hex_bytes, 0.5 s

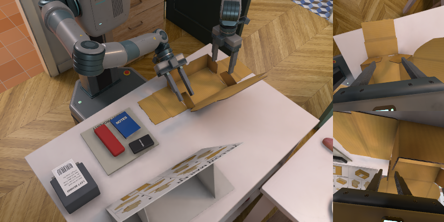R 106 952 796, 47 56 -68, 82 0 57, 45. L 272 925 955, 5 100 -8, 56 -9 -82, 96. Base. Camera 1021, 2 80 60, 100 -3 0

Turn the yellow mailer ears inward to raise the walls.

68D62A5527F893F7F7A6880474D8438A97F87FF736800800800
